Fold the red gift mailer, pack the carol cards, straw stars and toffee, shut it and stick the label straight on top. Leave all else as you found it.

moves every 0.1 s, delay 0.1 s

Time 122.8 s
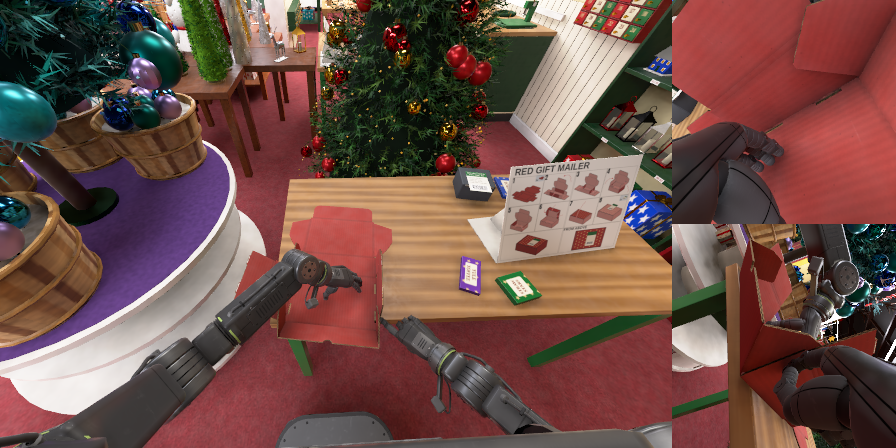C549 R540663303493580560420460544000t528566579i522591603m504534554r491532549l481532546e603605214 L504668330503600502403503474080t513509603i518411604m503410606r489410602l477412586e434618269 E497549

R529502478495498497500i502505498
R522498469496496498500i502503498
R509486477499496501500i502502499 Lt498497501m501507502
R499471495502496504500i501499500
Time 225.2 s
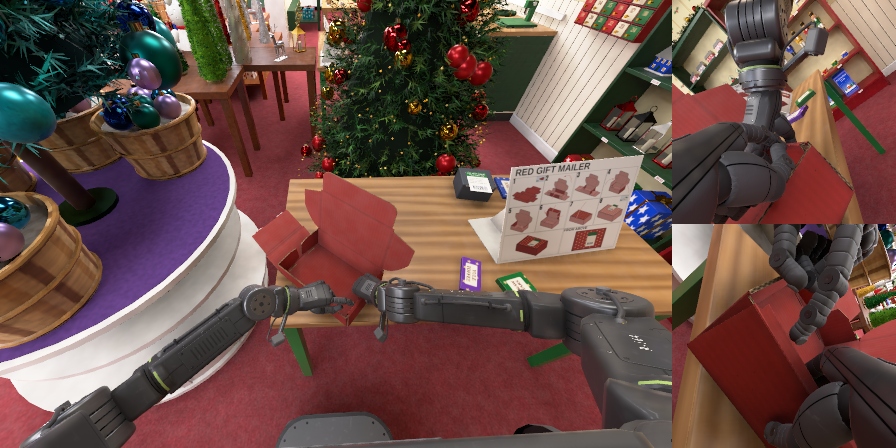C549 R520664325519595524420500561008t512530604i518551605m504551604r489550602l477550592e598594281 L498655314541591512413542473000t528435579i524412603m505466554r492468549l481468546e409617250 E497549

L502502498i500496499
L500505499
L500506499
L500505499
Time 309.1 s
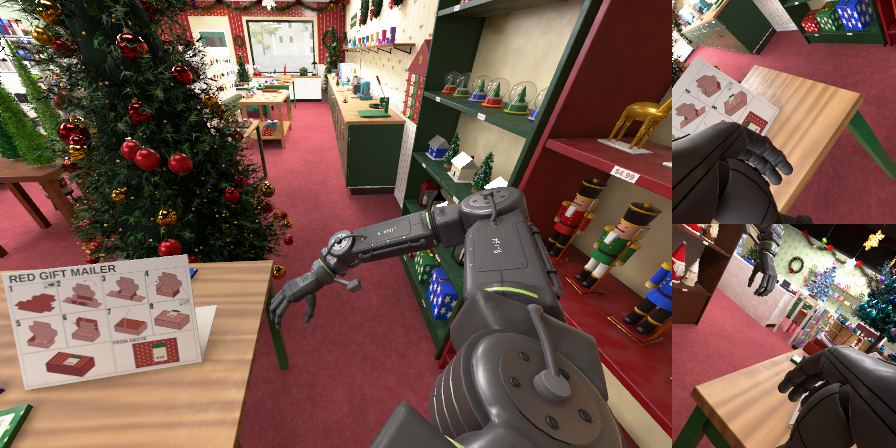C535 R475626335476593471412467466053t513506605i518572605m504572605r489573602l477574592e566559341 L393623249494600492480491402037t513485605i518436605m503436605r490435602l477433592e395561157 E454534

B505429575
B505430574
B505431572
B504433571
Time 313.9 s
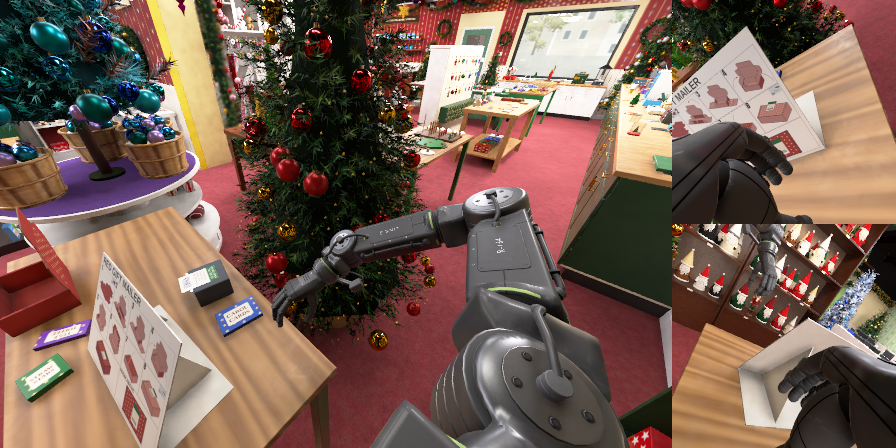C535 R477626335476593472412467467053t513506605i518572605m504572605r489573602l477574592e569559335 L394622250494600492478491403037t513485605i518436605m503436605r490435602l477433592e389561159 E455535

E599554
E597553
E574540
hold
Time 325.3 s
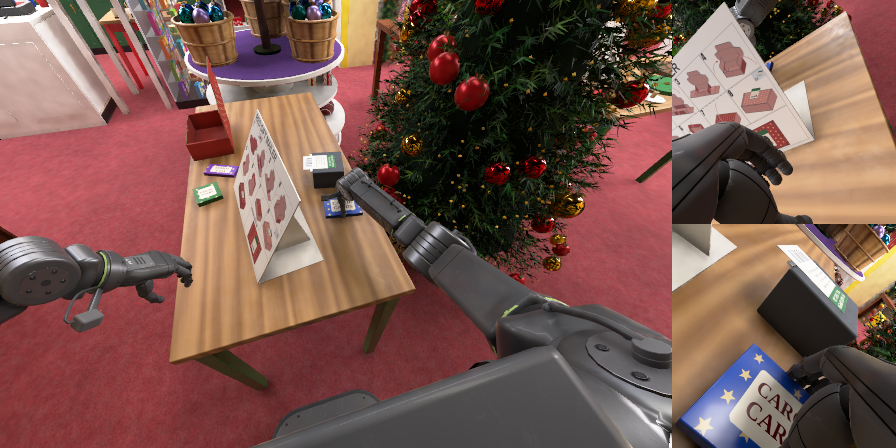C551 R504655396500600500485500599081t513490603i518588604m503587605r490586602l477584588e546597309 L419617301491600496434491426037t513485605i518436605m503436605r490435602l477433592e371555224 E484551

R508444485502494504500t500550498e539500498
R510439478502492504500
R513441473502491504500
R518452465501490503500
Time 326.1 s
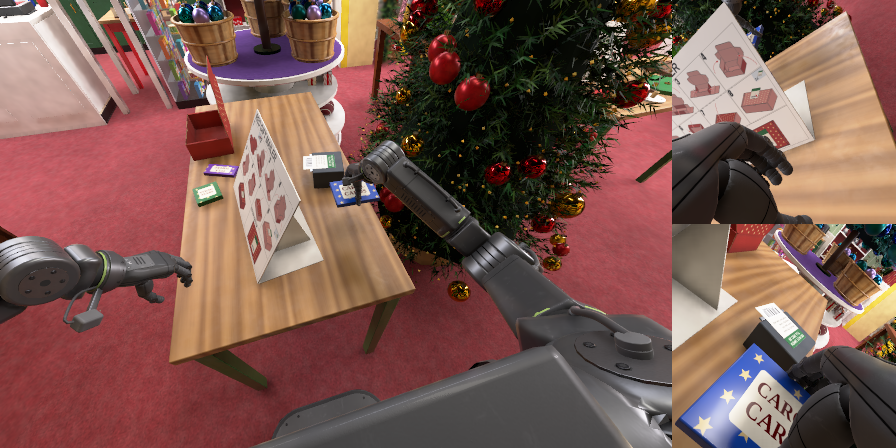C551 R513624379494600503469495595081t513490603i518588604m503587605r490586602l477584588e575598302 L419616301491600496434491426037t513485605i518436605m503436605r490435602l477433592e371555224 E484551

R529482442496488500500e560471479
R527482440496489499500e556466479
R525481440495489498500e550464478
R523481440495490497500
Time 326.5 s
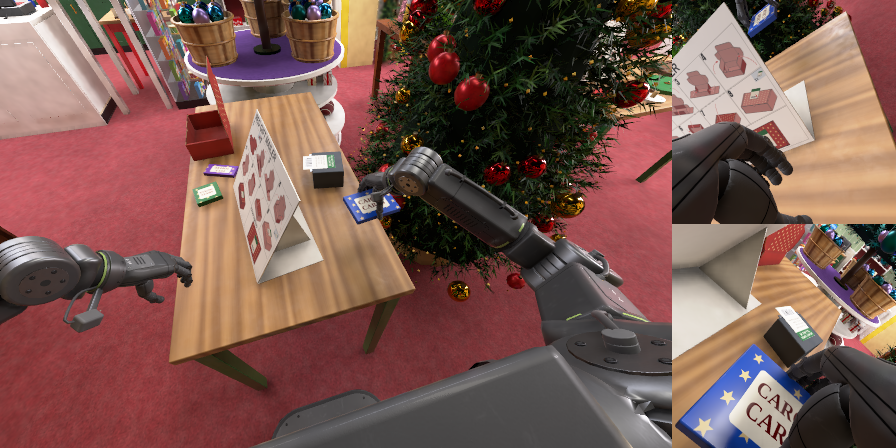C551 R524617357494600500455497589081t512490603i518588604m504587605r489587602l477584588e600587292 L419616301491600496434491426037t513485605i518436605m503436605r490435602l477433592e371555224 E484551

R520481443495490497500
R513486459496493497500r501491502
hold
hold
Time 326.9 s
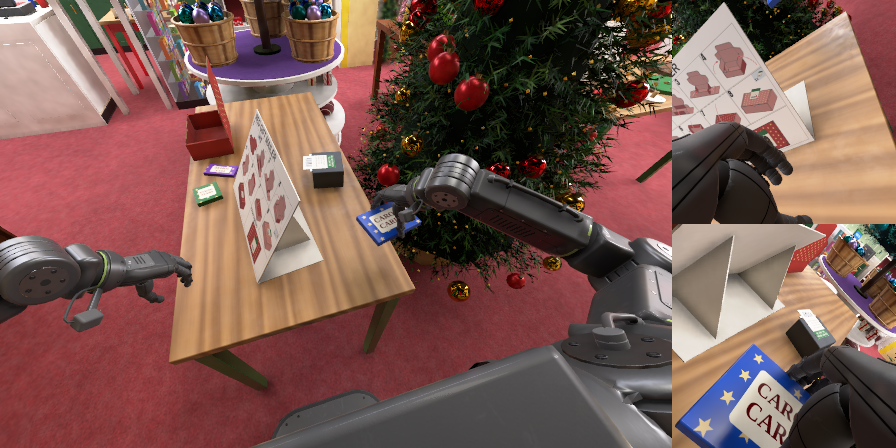C551 R530611341498600496446502584081t512490603i518587604m504587605r490587602l477584588e609578287 L419616302491600496434491426037t513485605i518436605m503436605r490435602l477433592e370555224 E484551

hold
hold
R501499498
hold
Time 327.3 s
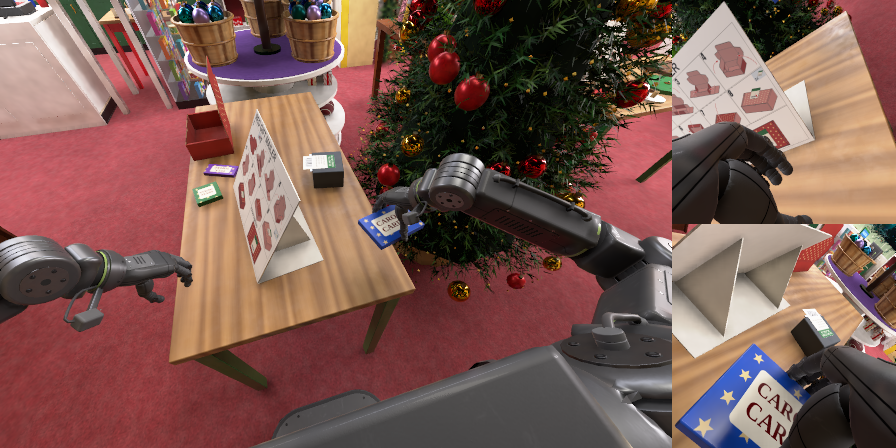C551 R530611340498600494446504584081t512490603i518587604m504587605r490587602l477584588e610578286 L419616302491600496434491426037t513485605i518436605m503436605r490435602l477433592e371555224 E484551

R501497498 L500497499
R500490499e499491501 L500490499e500491501
R500481499e499482501 L500481499e500482501
R500473499t500549499e499475501 L500474499e500475501
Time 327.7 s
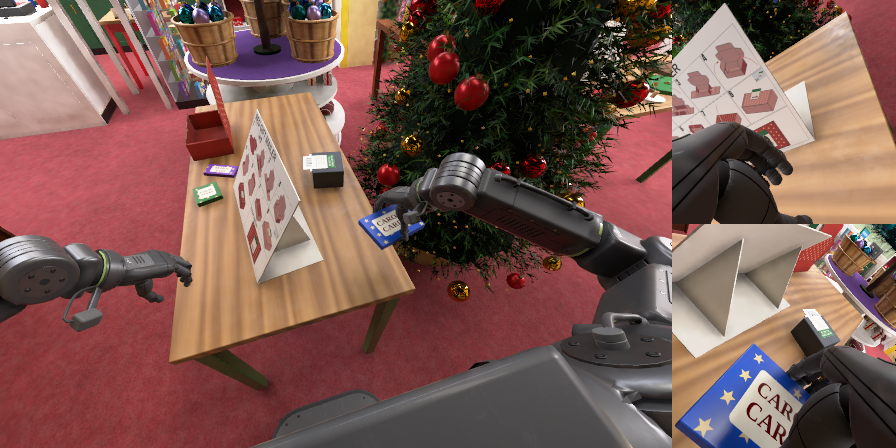C551 R530611340498600494446504584081t512490603i518587604m504587605r490587602l477584588e610576286 L419616302491600496434491426037t513485605i518436605m503436605r490435602l477433592e371554224 E484551

R500472499e499474500 L500472499e500473501
R500475499e499475500 L500475499e500474501
R500482499e500482500 L500482499e500481502
hold
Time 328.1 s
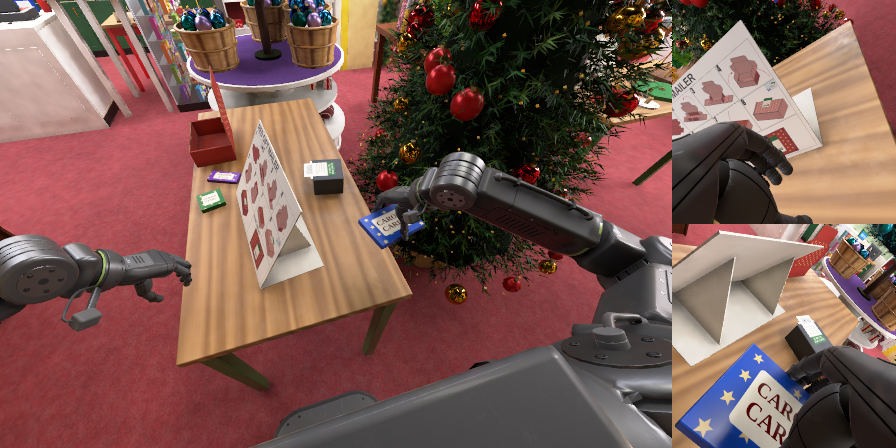C551 R530611340498600494446504584081t512490603i518587605m504587605r490587603l477584588e610577287 L419616302491600496434491426037t513485605i518436605m503436605r490435602l477433592e371554224 E484551

R501497499 L501497499
hold
hold
hold
B500501500
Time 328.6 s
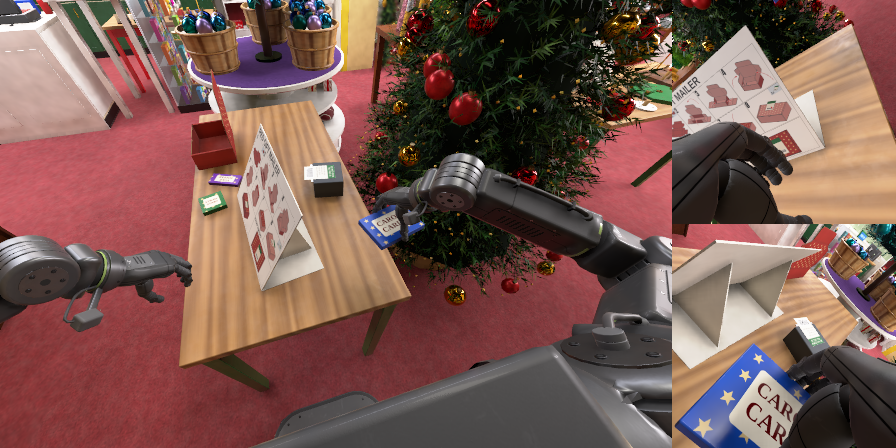C551 R530611340498600494446504584081t512490603i518587605m504587605r490587603l477584588e610578286 L419616302491600496434491426037t513485605i518436605m503436605r490435602l477433592e371555224 E484551

R500499499 B497507500
B493518500
B488532500
B484544500
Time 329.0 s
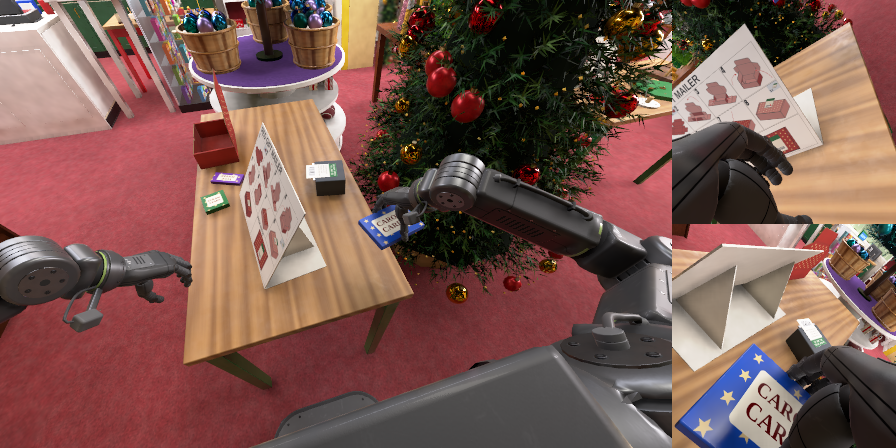C551 R529611339497600494446504584081t512490603i518587605m504587605r490587603l477584588e607578285 L418616301490599496434490426037t513485605i518436605m503436605r490435602l477433592e368555222 E484551

B480552501
B478556501
B478558501
B479555500
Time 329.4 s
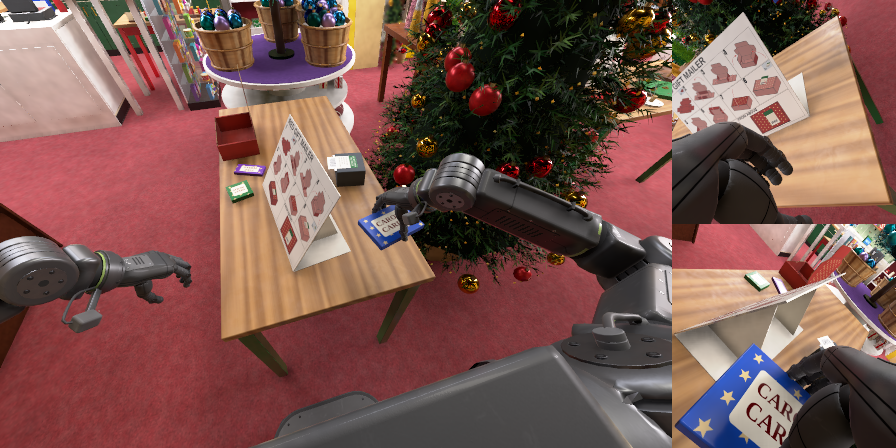C551 R530611339498600494446504584081t512490603i518587605m504587605r490587603l477584588e613578289 L419616301491600496434491426037t513485605i518436605m503436605r490435602l477433592e374555226 E484551

B481549500
B485540500
B489529500
B494515500
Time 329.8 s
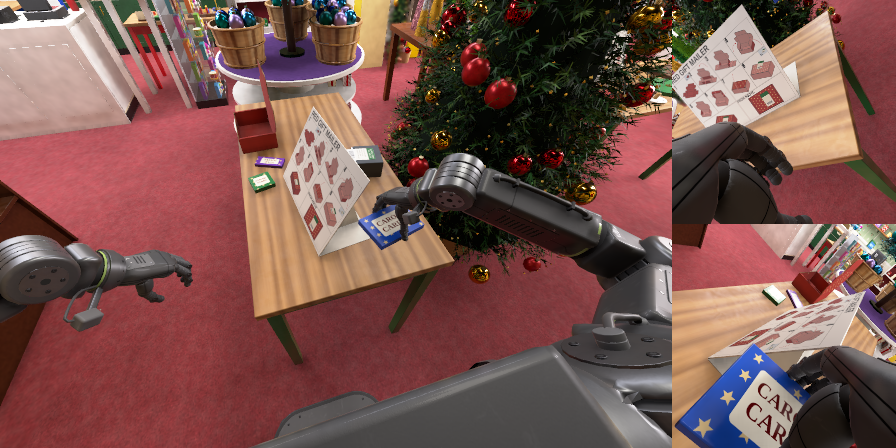C551 R531611340498600495446504584081t512490603i518587605m504587605r490587603l477584588e612578289 L419616302491600496434491426037t513485605i518436605m503436605r490435602l477433592e373555226 E484551

Rt500548499r500491502 B498505499
B501504495
B501509489
B500515484
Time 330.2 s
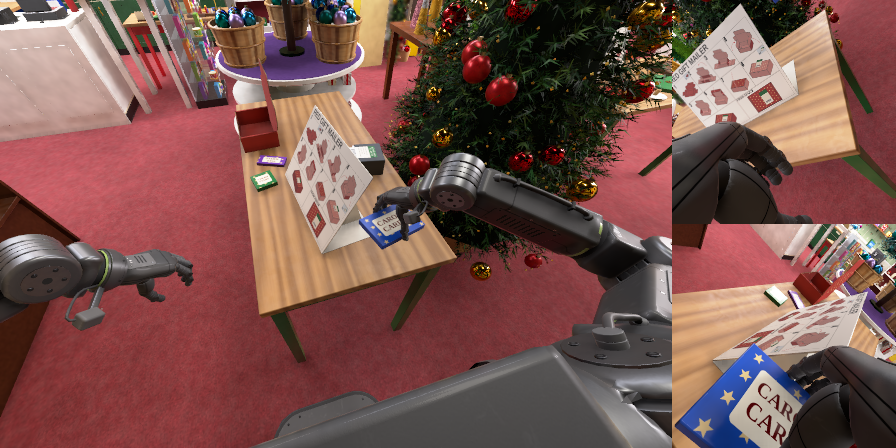C551 R530611340498600494446504584081t512490603i518587605m504587605r490586603l477584588e608578286 L418616302490599496434490426037t513485605i518436605m503436605r490435602l477433592e369555223 E484551

B500521479
B501526473
B501530467
B501534463
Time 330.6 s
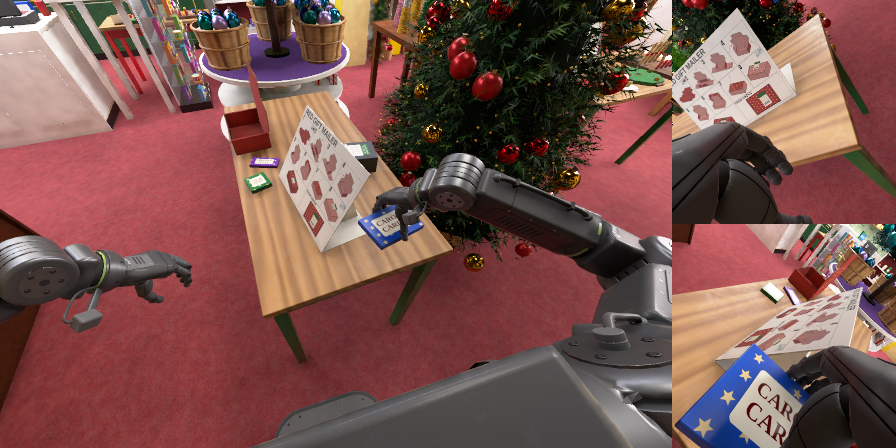C551 R530611340498600494446504584081t512490603i518587605m504587605r490586603l477584588e610578289 L419616302491600496434491426037t513485605i518436605m503436605r490435602l477433592e372555223 E484551

B501539458
B502543453
B502547449
B503551445
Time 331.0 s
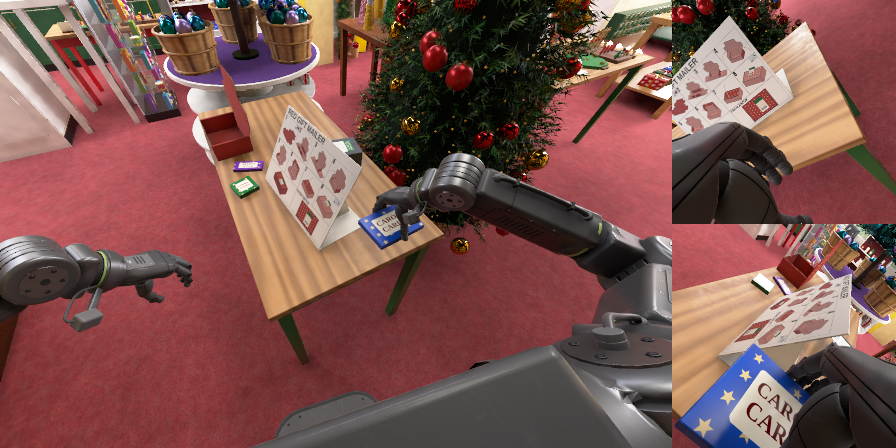C551 R530611340498600494446504584081t512490603i518587605m504587605r490586603l477584588e609578287 L419616302491599496434491426037t513485605i518436605m503436605r490435602l477433592e370555224 E484551

B503555441
B503558438
B503561435
B504563432
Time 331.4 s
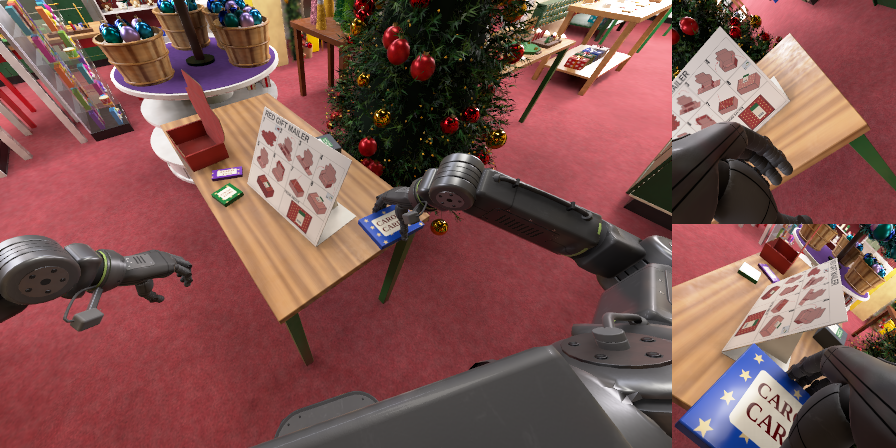C551 R530611340498600494446504584081t512490603i518587605m504587605r490586603l477584588e611578290 L419616302491599496434491426037t513485605i518436605m503436605r490435602l477433592e373555222 E484551

B505565429
Rt501547500m500484500r500492501 B505567427
B504569425
B504571424
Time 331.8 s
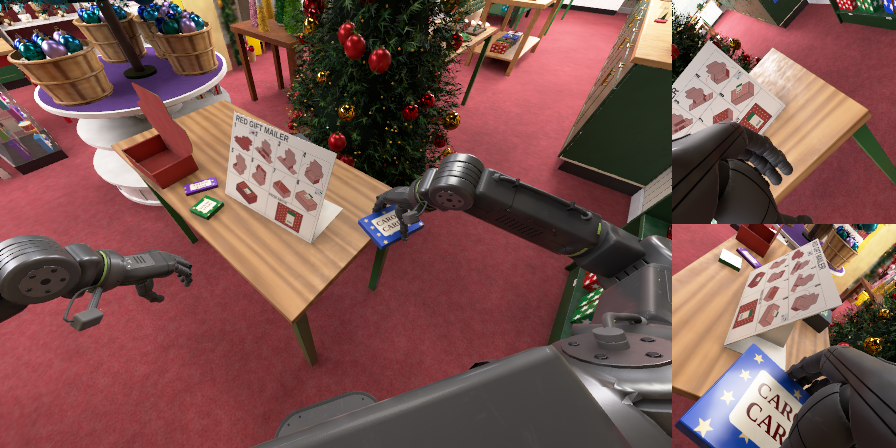C551 R530611340498600494446504584081t513490603i518587605m504587605r490586603l477584588e609578287 L419616302491600496434491426037t513485605i518436605m503436605r490435602l477433592e370555224 E484551

B505572423
B505572423
B505572422
B505572422
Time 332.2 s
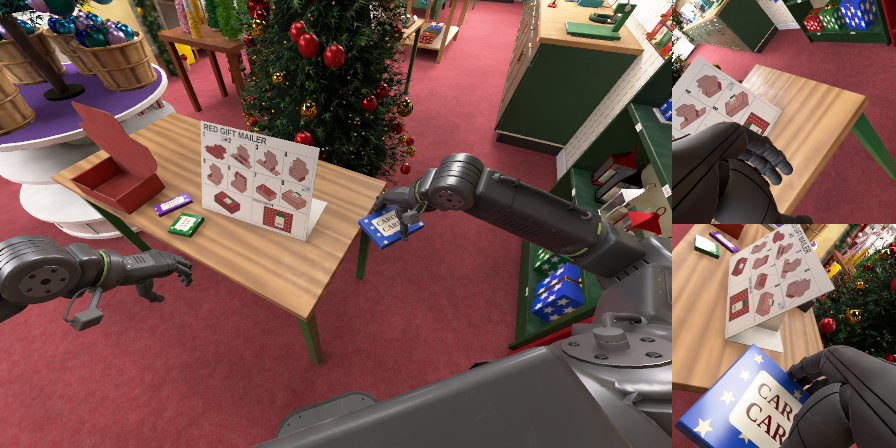C551 R530611340498600494446504584081t513490603i518587605m504586605r490586603l477584588e609578287 L419616302491600496434491426037t513485605i518436605m503436605r490435602l477433592e371555225 E484551

B505571423
B505570425
B505569426
B505568427
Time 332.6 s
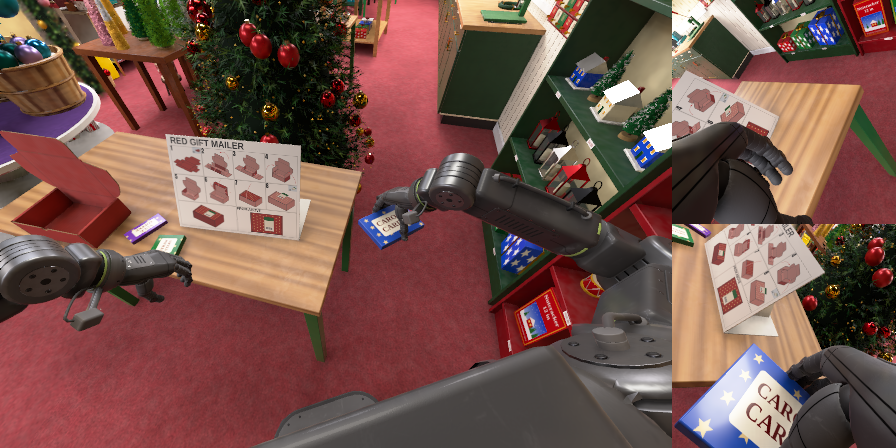C551 R530611340498600494446504584081t513490603i518587605m504586605r490586603l477584588e611578291 L419616302491600496434491426037t513485605i518436605m503436605r490435602l477433592e374555222 E484551

B504566429
B504563432
B504560435
B504558438
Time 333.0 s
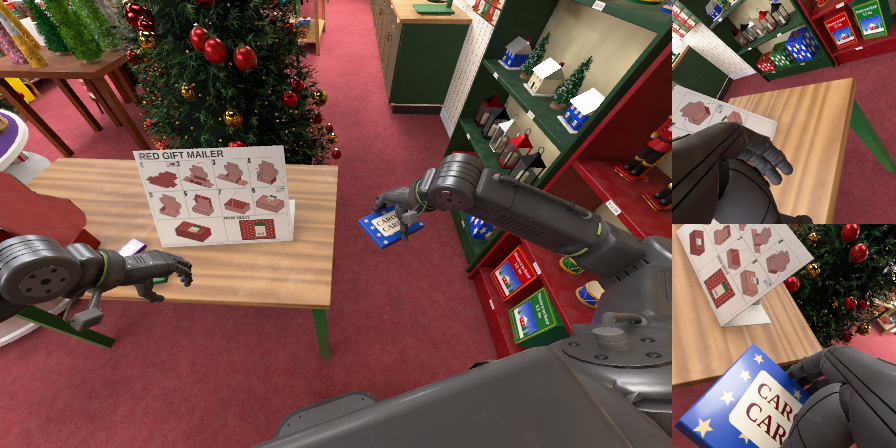C551 R530611340498600494446504584081t513490603i518587605m504586605r490586603l477584588e611578290 L419616302491600496434491426037t513485605i518436605m503436605r490435602l477433592e374555222 E484551

B503555441
B502551445
B502547449
B502543453
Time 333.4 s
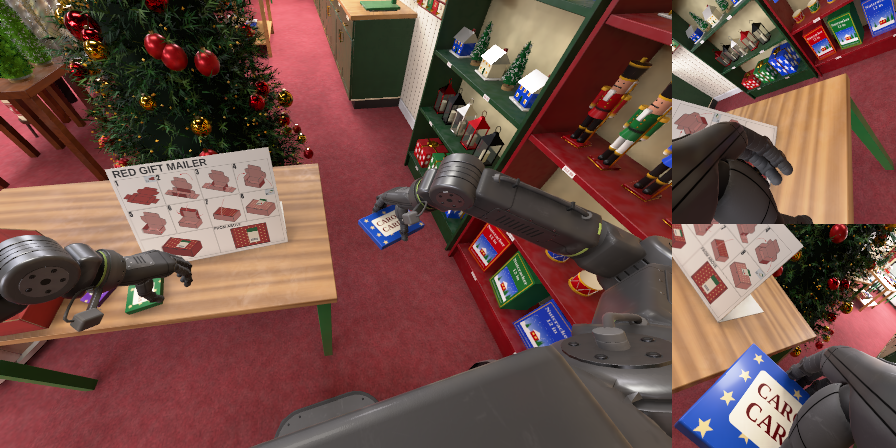C551 R531611340498600494446504584081t513490603i518587605m504586605r490586603l477584588e610578287 L419616302491600496434491426037t513485605i518436605m503436605r490435602l477433592e371555224 E484551

B502538458
B501534463
B501530468
B501525473
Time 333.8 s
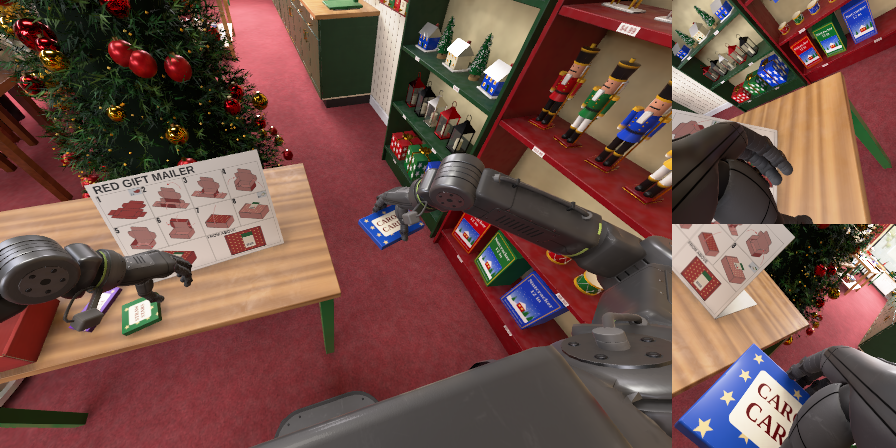C551 R530611340498600494446504584081t513490603i518587605m504586605r490586603l477584588e610578287 L419616302491600496434491426037t513485605i518436605m503436605r490435602l477433592e371555224 E484551

B500520479
B500515484
B500510489
B500505495
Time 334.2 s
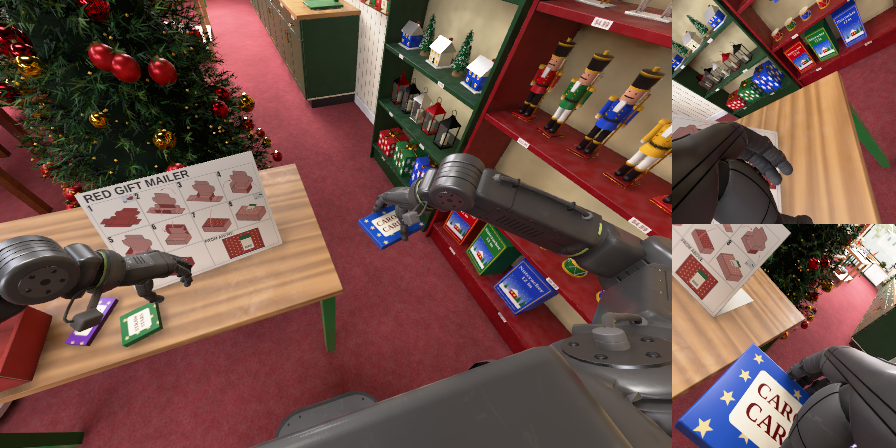C551 R531611340498600494446504584081t513490603i518587605m504586605r490586603l477584588e610578287 L419616302491600496434491426037t513485605i518436605m503436605r490435602l477433592e371555224 E484551

B500503499
B500506500
B500512500
Rt500546500r500491502 B501518500
